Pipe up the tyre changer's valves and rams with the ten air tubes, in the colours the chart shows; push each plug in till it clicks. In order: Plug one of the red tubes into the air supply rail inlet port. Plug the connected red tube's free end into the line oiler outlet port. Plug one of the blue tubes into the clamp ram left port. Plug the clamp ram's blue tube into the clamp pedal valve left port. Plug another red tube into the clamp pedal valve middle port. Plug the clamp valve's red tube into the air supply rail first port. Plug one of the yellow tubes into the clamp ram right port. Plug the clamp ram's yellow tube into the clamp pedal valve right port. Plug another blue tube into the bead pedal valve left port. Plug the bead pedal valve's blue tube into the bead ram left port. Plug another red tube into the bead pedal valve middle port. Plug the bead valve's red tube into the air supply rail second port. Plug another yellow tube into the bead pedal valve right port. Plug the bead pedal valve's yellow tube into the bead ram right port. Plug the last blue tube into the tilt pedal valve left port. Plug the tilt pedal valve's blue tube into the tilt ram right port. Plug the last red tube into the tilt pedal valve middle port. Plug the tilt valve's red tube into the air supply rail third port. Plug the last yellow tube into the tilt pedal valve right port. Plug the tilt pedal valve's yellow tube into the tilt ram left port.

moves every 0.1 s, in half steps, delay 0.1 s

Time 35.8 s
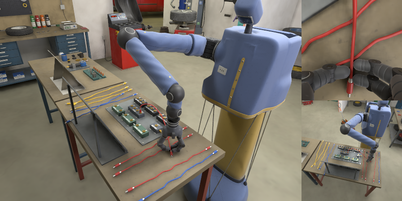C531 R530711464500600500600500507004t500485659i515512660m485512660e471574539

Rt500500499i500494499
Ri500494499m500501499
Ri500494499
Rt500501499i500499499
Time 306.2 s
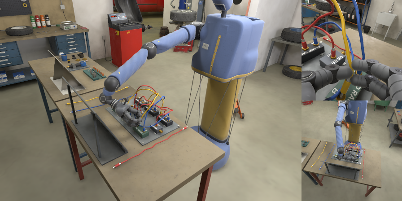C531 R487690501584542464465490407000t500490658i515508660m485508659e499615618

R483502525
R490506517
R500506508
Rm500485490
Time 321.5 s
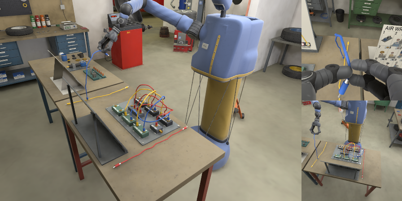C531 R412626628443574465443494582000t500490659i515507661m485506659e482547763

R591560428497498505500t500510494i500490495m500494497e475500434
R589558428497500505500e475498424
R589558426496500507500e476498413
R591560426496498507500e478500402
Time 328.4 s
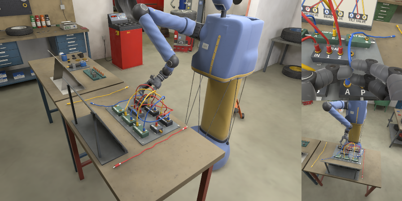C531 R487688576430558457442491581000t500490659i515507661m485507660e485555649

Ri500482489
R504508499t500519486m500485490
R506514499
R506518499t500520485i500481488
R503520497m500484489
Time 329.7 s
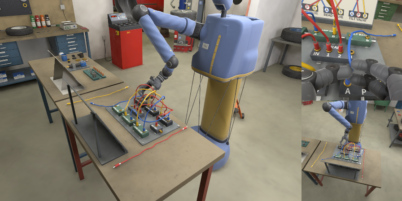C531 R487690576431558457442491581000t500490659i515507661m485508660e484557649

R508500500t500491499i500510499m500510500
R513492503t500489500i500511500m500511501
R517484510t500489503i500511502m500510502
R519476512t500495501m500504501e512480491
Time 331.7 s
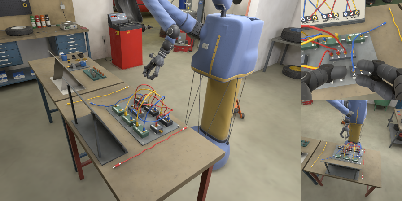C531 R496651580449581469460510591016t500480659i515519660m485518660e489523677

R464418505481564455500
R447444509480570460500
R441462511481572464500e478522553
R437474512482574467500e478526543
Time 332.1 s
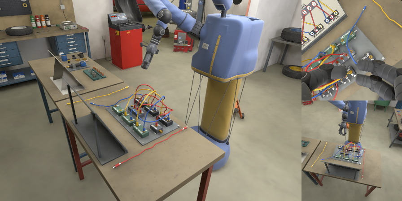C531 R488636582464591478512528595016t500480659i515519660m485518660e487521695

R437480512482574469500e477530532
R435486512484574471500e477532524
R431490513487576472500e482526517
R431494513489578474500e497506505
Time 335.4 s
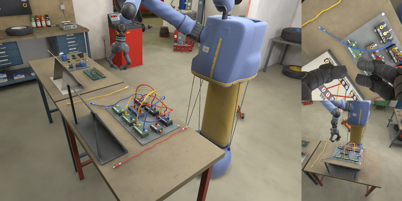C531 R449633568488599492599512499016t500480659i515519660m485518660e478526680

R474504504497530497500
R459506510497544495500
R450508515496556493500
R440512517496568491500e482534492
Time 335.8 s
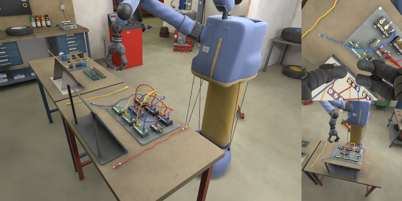C531 R442634569489599493596509474016t500480659i515519660m485518660e477529680

R432514517496574491500e492518485
R428514518496578493500e497512478
R426512518496580493500e490524478
R428514518498580492500e483538473
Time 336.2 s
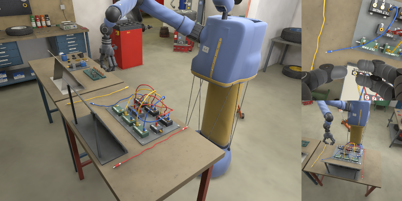C531 R426638573493600495568501427016t500480659i515519660m485518660e475533678

R427520520498582492500e486532468
R428526518499580494500e491528463
R430530517501580496500e488540460
R434544516501580496500e479560458
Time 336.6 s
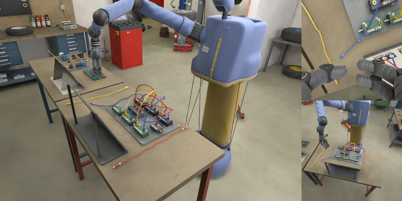C531 R410643577497600498514498401016t500480659i515519660m485518660e473539672

R436558516501578496500e478572460
R442576516501572498500e476580463
R453588512502562500500e479580466
R473594507500548500500e480576476
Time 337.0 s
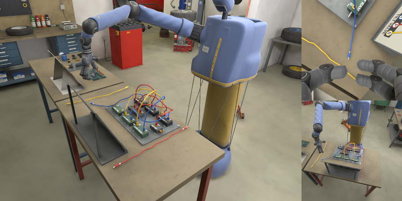C531 R396658581500600500459500409016t500480659i515519660m485518660e468552665

R488590503500534500500
R496574501500520502500
R502556500500510502500
R504530499
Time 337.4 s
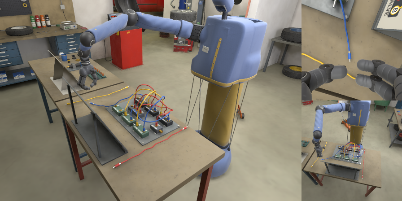C531 R392676582500600501439501421016t500480659i515519660m485518660e465565662

hold
R504496501
hold
R504502501
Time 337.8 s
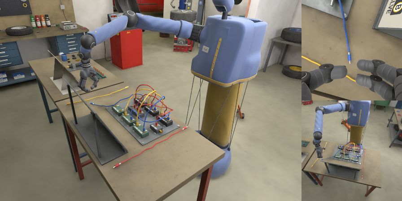C531 R393679581500600501439500421016t500480659i515519660m485518660e464568663

R512530499500494500500
R520560497500486500500
R522582499500480500500e493542496
R522588499499478502500
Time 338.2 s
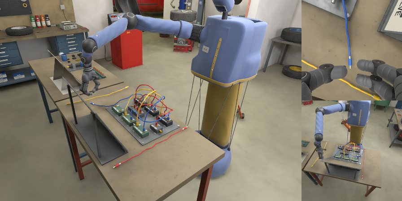C531 R395688581500600500444501417016t500480659i515519660m485518660e463572663

R520580497499484502500
R516564498500488500500
R512548499
R508536498498496500500
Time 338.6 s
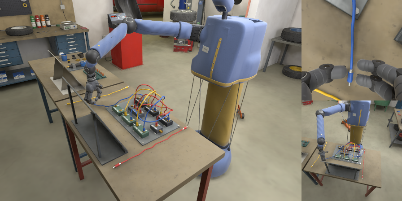C531 R398705581500600501454501411016t500480659i515519660m485518660e462579664

R504528501
R502518501
R502508500
hold
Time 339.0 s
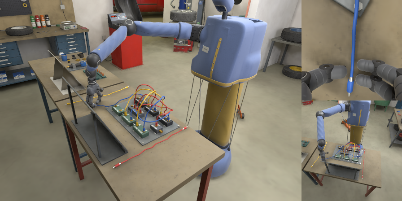C531 R399711581500600500455500411016t500480659i515519660m485518660e461584664

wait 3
Rt500504500i500496500m500496500
R504498499i500495500m500495500
Rt500504500i500495500m500495500
Rt500504500i500495500m500495500
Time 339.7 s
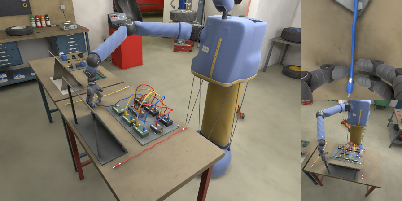C531 R399711581500600500455500411010t500483658i515516660m485516660e461584664

Ri500495500m500495500
Rt500503500i500495500m500495500
Rt500504500i500495500m500499500
Ri500495500m500501500
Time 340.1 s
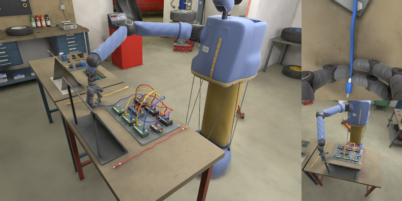C531 R399711581500600500455500411003t500486659i515511660m485511660e461584664

Rt500500499i500494500
Rt500499499i500494499
Rt500501499i500496499m500499499
Rt500509495i500494495m500493496
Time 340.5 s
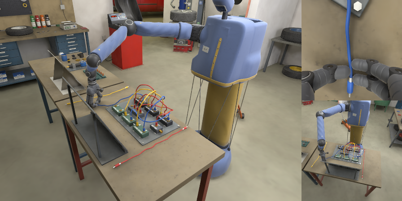C531 R399711581500600500455500411002t500485659i515508661m485512661e461584664

Rt500517490i500489492m500487493
Rt500522486i500484489m500483490
hold
hold
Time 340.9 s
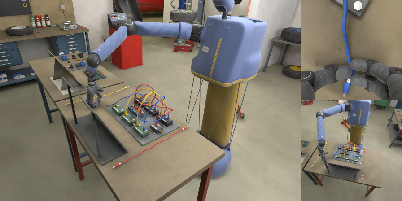C531 R399711581500600500455500411000t500489658i515507660m485508659e461584664

Ri500483490m500487492
Rt500519487
hold
R502494500
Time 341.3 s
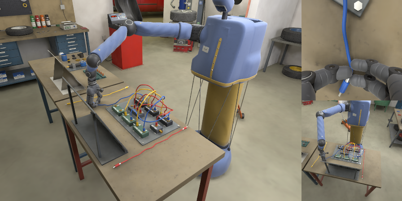C531 R399711581500600500455500411000t500490658i515507660m485507658e461584664

R502490501e502500485
R504482501i500482489m500487492
R504470499
R502454501
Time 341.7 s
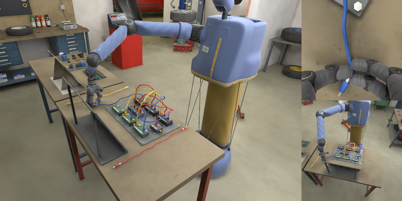C531 R399710581500600500455500411000t500490658i515507660m485507658e461583664

R502446501
R504462501
hold
hold
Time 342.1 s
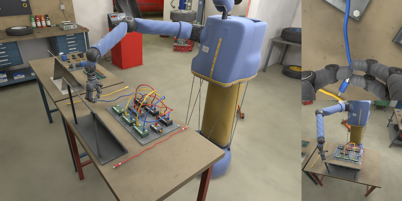C531 R399701581500600500455500411000t500490658i515507660m485507658e462578665

hold
hold
hold
R504494499
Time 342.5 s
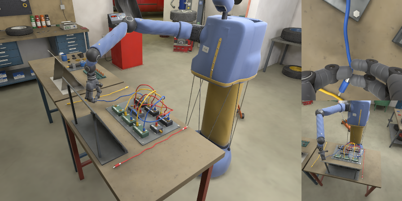C531 R399702581500600500455500411000t500490658i515507660m485507658e462578665

hold
hold
hold
R510464498499498496500
R519430493496496491500e506470490
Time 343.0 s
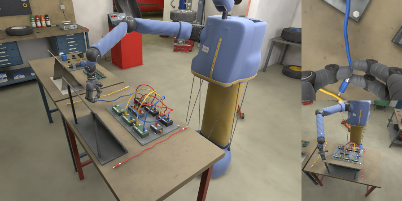C531 R399701581500600500455500411000t500490658i515507660m485507658e462578665

R524398490495494487500
R531384490494492483500
R532376488491492482500
R532376488491492480500e519442479
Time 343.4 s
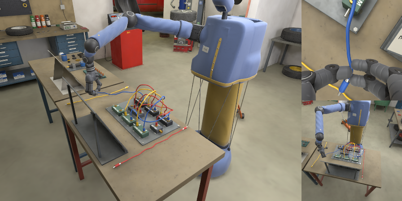C531 R403682579509600496459500409000t500490658i515507660m485507658e463568667

R536378487490492478500e525434467
R543380481487490474500e529434458
R556390476481486466500e527450452
R569402470475482459500
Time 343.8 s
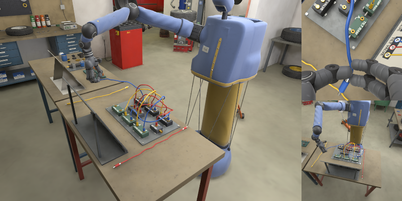C531 R411657575525596489465498406000t500490658i515507660m485507658e468553665

R584430465467480451500
R593462458461478444500e500516469
R597504457458478440500e483548496
R596534462459480444500e466590513
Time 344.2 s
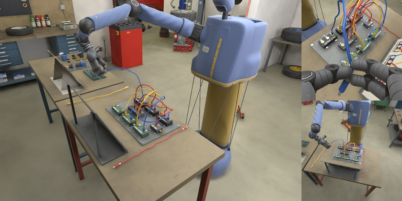C531 R428641567557578474476486404000t500490658i515507660m485507658e470550661

R579570470464486455500e457628517
R558598477471492466500e463640509
R537616484480498476500e476636496
R522622490488500486500
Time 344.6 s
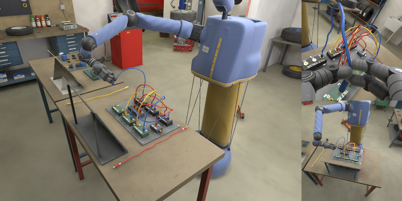C531 R444653560581548467480470407000t500490658i515507660m485507659e463571665

R514610497
R508590500
R504568501
R504552499
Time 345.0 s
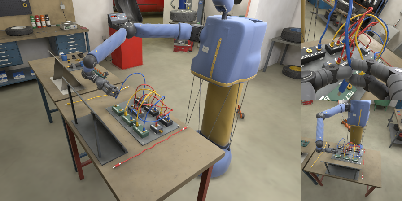C531 R447677559584541465478466408000t500490658i515507660m485507659e461590662

R504528499
R502510501
hold
R504496501
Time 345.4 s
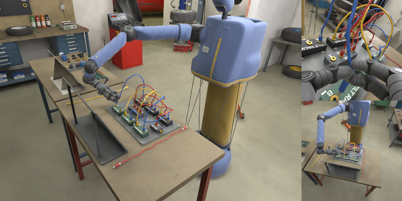C531 R447684559584541465478466409000t500490658i515507660m485507659e461594661

hold
R499500504
R494504510
R496506507
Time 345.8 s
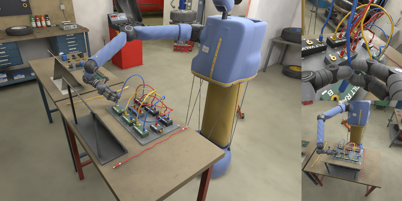C531 R447685560584541464478466409000t500490658i515507660m485507659e461594661

R502506501498500500500
R508504498t500519486
hold
hold
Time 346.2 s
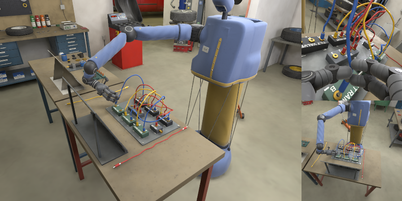C531 R446686560584541464478466409000t500490658i515507660m485507659e461595661

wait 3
R504498499
hold
hold
R504500501
R506504500
R506504500
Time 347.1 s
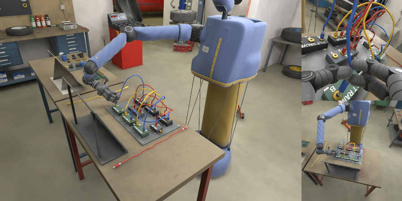C531 R446687560584541464478466409000t500490658i515507660m485507659e461596661

R506504499
R506506499
R506508499
R502504500
